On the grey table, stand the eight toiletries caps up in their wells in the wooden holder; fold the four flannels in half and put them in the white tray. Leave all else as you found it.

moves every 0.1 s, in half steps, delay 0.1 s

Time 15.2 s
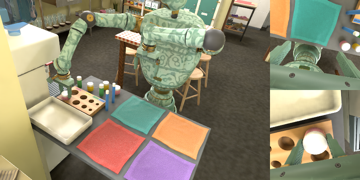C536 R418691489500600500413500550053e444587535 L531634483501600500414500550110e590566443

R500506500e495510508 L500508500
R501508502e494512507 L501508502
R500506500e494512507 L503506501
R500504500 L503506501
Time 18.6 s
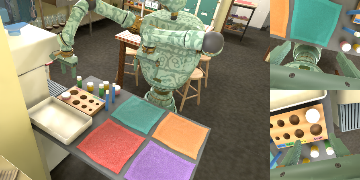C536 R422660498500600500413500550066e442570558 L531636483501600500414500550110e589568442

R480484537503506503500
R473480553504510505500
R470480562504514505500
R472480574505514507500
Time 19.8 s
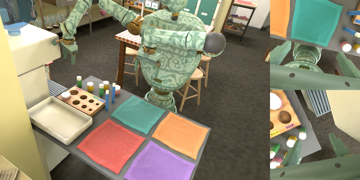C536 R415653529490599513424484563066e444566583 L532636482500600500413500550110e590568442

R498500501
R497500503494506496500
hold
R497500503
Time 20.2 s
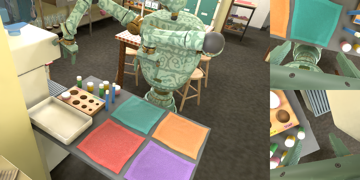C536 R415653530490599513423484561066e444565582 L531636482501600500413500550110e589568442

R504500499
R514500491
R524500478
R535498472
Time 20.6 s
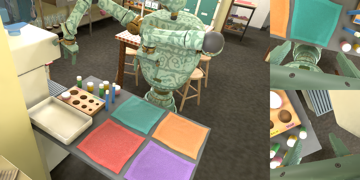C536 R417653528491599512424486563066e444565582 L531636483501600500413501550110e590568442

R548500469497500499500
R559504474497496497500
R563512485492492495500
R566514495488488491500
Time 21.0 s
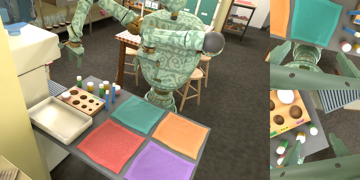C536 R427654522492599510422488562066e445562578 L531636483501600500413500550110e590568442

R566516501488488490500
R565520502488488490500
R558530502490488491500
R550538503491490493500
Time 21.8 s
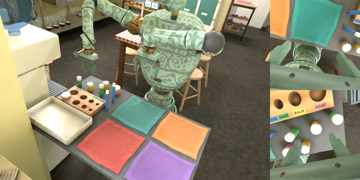C536 R447666523501600497415502552066e442571584 L531636483501600500413500550110e590568442

R500510500
hold
hold
hold
R499500503
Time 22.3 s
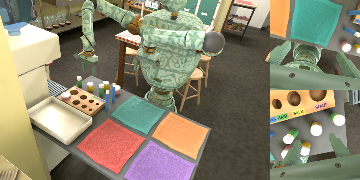C536 R447669523501600497415502553066e442573583 L531636483501600500413500550110e590568442

R495498508500502500500
R487496517501504502500e501516527
R482496526503508503500e501530544
R481500535503510501500e504542552
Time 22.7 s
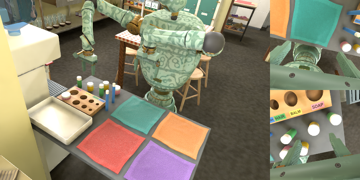C536 R445669525501600498416502554066e442574586 L531636483501600500413500550110e590568442

R483504536503510501500e506552556
R490510529503508501500e505566547
R499516520504504499500e504580539
R508520505503498497500e502586523
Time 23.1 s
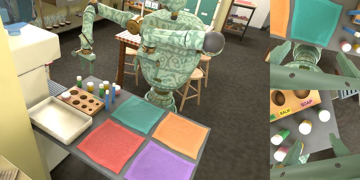C536 R442671531500600499420501560066e443585597 L531636483500600500413500550110e590568442

R516520490502494499500e502590510
R518516480500492500500e500586496 Le499502498
R519512472501488502500e498572484
R516506468501488502500e497558474
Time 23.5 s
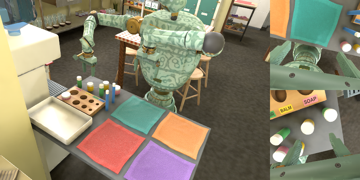C536 R445674530502600500417501556066e443604600 L531636483501600500413500550110e590568442

R514504474501490502500e496538478
R509502484e498520488
R504498494498498501500e500508496
hold
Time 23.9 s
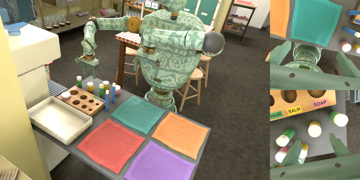C536 R448675524500600500414500550066e442613596 L531636482501600500413500550110e590568442

hold
hold
R500506500
R500514500500500500496
R501522502
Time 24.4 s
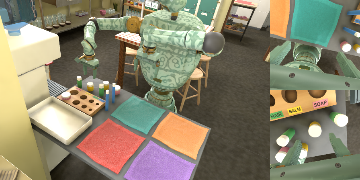C536 R448675524500600500413500550066e442613596 L531636483501600500413500550110e590568442

R500528500501500502496
R500536500
R500544500
R500546500
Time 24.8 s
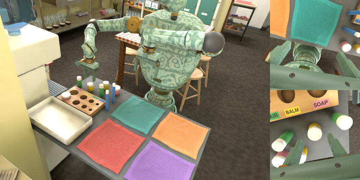C536 R447681524500600500413500550058e443617595 L531636483501600500413500550110e590568442

R500544500500500500497
R502538499
R501532502
R501524502
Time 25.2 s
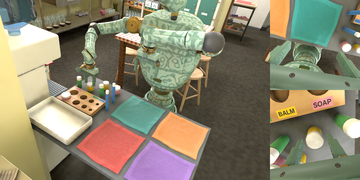C536 R447691524500600500413500550055e445623594 L531636483501600500413500550110e590568442

R501516502
R500508500
hold
hold
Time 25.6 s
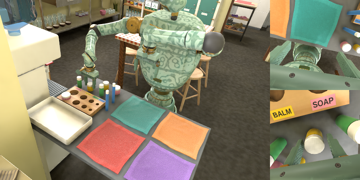C536 R447695524500600500413500550055e445625594 L531636483501600500413500550110e590568442

R502498499500500500496
hold
R500498500500500500496
hold
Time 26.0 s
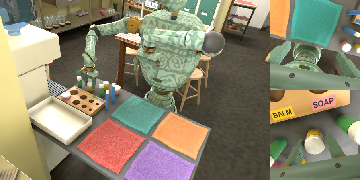C536 R447696524500600500413500550051e445625594 L531636483501600500413500550110e590568442

R501498502500500500496
hold
R500500500500500500496
R500500500
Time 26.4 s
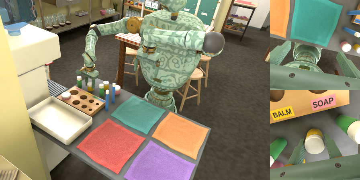C536 R447695524500600500413500550044e445625594 L531636483501600500413500550110e590568442

R500500500500500500496
hold
R500500500500500500496
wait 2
R500488500
R502474499
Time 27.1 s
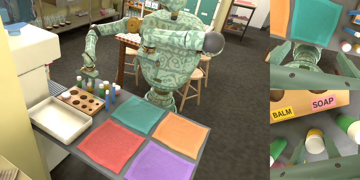C536 R447695524500600501413500550041e445625594 L531636483501600500413500550110e590568442

R502458499
R499446498
R496438484
R492438467500500500500
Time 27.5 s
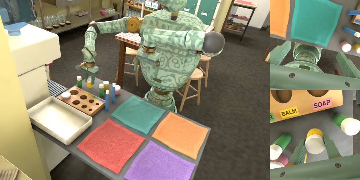C536 R447686523500600500413500550041e444620594 L531636483501600500413500550110e590568442

R486460443
R479484427
R478496417
R478498417
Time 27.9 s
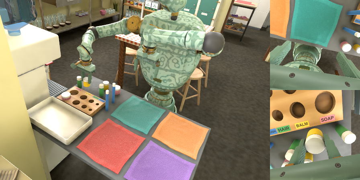C536 R444679510500600501413500550041e443626584 L531636483501600500413500550110e590568442

R479498418
R479500418e513530414
R478502417e517526413
R480504422
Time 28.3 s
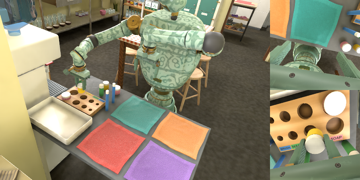C536 R439678492500600501413500550041e444633566 L531636483501600500413501550110e590568442

R482514434
R487524454
R493530475
R497528491
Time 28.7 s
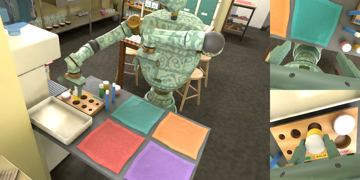C536 R435682479500600500413500550041e448636550 L531636482501600500413500550110e590568442

R499518498
hold
hold
hold
R499502503
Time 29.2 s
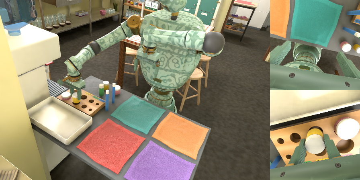C536 R435685478499600500413499550041e449638549 L531636483501600500413500550110e590568442

R498506501
R498508501
R498510501
R498508501
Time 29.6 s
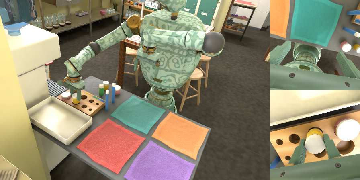C536 R435687479499600500413499550041e450638549 L531636483501600500413500550110e590568442

R498506501
R501504502
R503504501
R502504499
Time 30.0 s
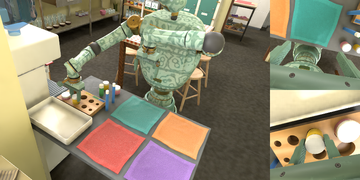C536 R434688479499600500413499550041e450639549 L531636483501600500413500550110e590568442

R500506500
R501506502
R501508502
R501508502
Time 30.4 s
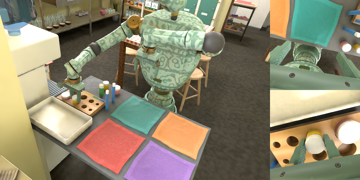C536 R434690479499600500413499550041e450639549 L531636482501600500413500550110e590568442

R500510500
R502510499
R502508499
R501508502
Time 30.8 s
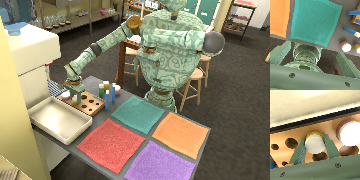C536 R434692478499600500413499550041e451640549 L531636483501600500413500550110e590568442

R501506502
R500504500
hold
R500498500
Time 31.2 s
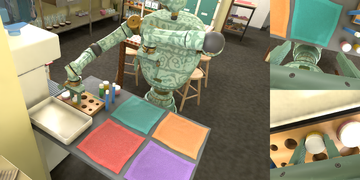C536 R434693479499600500413499550041e451641549 L531636483500600500413500550110e590568442

hold
hold
hold
hold
hold
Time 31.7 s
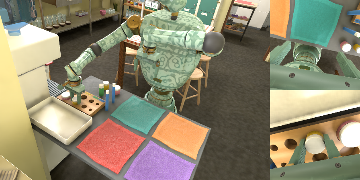C536 R434693478499600500413499550041e451641549 L531636483501600500413500550110e590568442

R500500500500500500512
hold
hold
hold
R503498501
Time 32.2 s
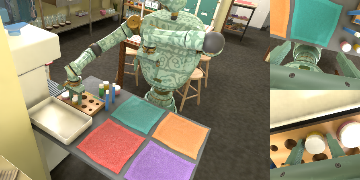C536 R434693478499600500413499550053e451641549 L531636482501600500413500550110e590568442

hold
hold
hold
R500488500
R500474500
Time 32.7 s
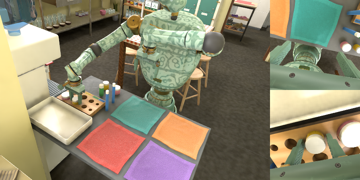C536 R434693478499600500413499550053e451641549 L531636483501600500413500550110e590568442

R500460500
R503450503499500498500
R510442511
R521438522
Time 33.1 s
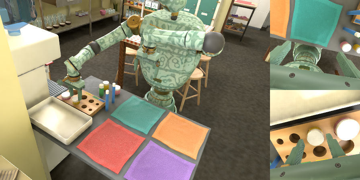C536 R435686479500600500413500550053e449638549 L531636483501600500413500550110e590568442

R539458537502500499500
R552482549
R557496556
R557500556
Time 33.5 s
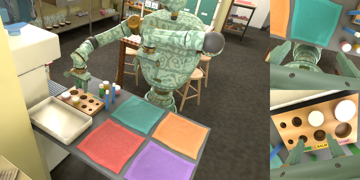C536 R443677487499600500413500550053e445633557 L531636483501600500413500550110e590568442

R559502555
R559500555e497496550
R559500557
R559502555
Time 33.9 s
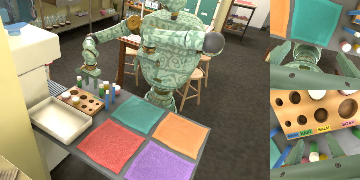C536 R455677499500600500413500550053e443632569 L531636483501600500413500550110e590568442

R552502549
R542500540
R530500529
R523500521
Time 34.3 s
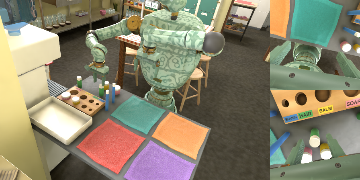C536 R465677509500600500413500550053e443629577 L531636483501600500413500550110e590568442

R513500512
hold
hold
hold
R501508502500500500497
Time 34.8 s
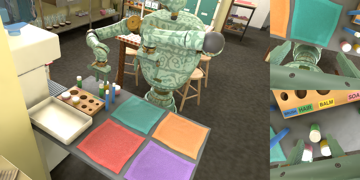C536 R468677511500600500413500550053e443629578 L531636483501600500413500550110e590568442

R501516502498500501496
R502526499
R502534499500500500496
R501536502e513526506
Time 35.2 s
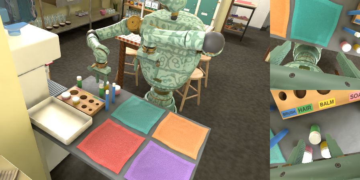C536 R468681511500600500413500550049e444630579 L531636483501600500413500550110e590568442

R501536502
R500530500
R500520500
R501510502
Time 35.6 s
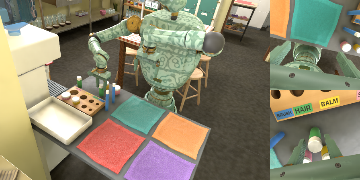C536 R468688511500600500413500550045e446635580 L531636483501600500413500550110e590568442

R501502502498500501497
hold
R500498500500500500500
R500498500500500500496
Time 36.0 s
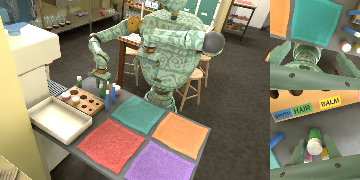C536 R468690511500600499413500550042e446635581 L531636483501600500413500550110e590568442

hold
R501500502500500500496
hold
R500500500500500500496
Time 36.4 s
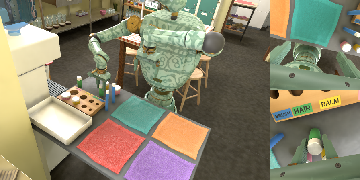C536 R468689511500600499413501550034e446635581 L531636483501600500413500550110e590568442

hold
R502498499500500500496
hold
R501498502500500500496
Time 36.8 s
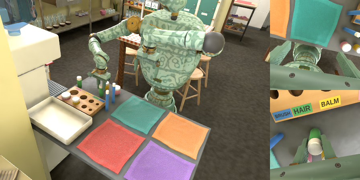C536 R468690511500600500413501550029e446635580 L531636483501600500413500550110e590568442

hold
R500500500
hold
hold
R503498501500500500505
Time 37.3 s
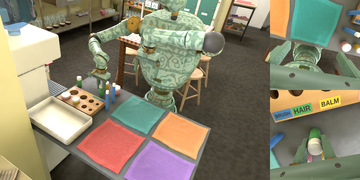C536 R468690511500600500413501550029e446636580 L531636483501600500413500550110e590568442

hold
R500496500
R500488500
R500476500
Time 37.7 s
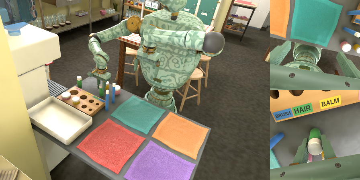C536 R468689511500600500413501550029e446635580 L531636483501600500413500550110e590568442

R501460502
R499448498
R494440485
R486442469
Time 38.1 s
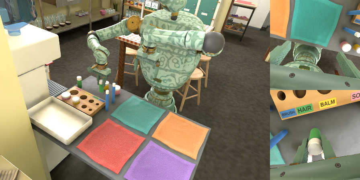C536 R468680511500600500413500550029e444631579 L531636483501600500413500550110e590568442

R475462450
R468486435
R465496428501500502500e508520435
R465498428e512520434
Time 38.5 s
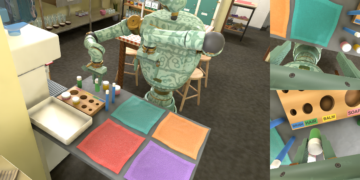C536 R463674501501600500413500550029e442630569 L531636483501600500413500550110e590568442

R466500430e513516436
R464500430e513512438
R466500430e517508436
R466502430e521506435
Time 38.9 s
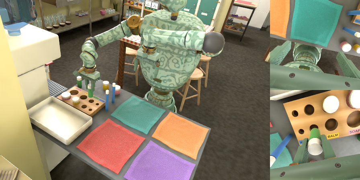C536 R454673483500600501413500550029e445633555 L531636483501600500413500550110e590568442

R469510439498500501500e522510443
R477518455
R487522475
R494524489
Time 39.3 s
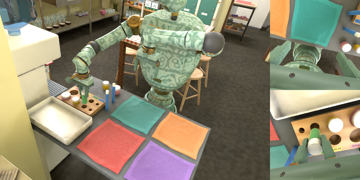C536 R448676471500600500413500550029e450635543 L531636482501600500413500550110e590568442

R499518498
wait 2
R501498502
hold
R501504502
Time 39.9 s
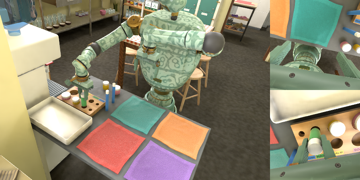C536 R448679471500600500413500550029e451637542 L531636483501600500413500550110e590568442

R500508500
R500510500
R501508502
R501508502
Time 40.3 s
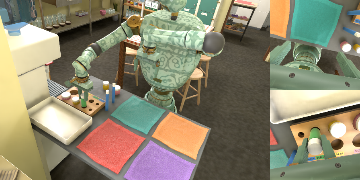C536 R448680470500600500413500550029e451637542 L531636483501600500413500550110e590568442

R501506502
R500504500
R500504500
R500504500
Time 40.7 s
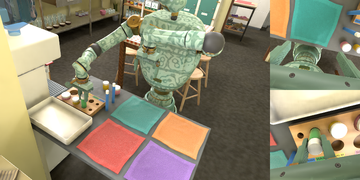C536 R448682471500600500413500550029e452638542 L531636483501600500413500550110e590568442

R501504502
R501506502
R501508502
R502510499
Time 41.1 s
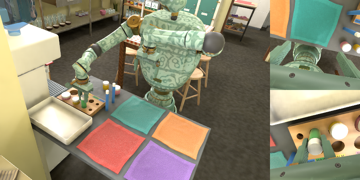C536 R448684471500600500413500550029e452639542 L531636483501600500413500550110e590568442

R500510500
R501510502
R501510502
R500508500
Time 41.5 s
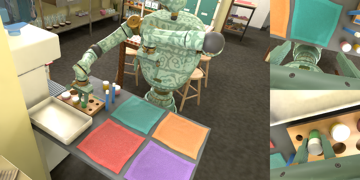C536 R448686471500600500413500550029e453640542 L531636482501600500413500550110e590568442

R500504500
hold
R501500502
hold
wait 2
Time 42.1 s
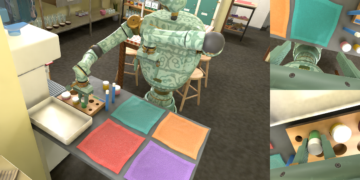C536 R448687471500600500413500550029e453641543 L531636483501600500413500550110e590568442

R500500500500500500513
hold
hold
hold
R503498501
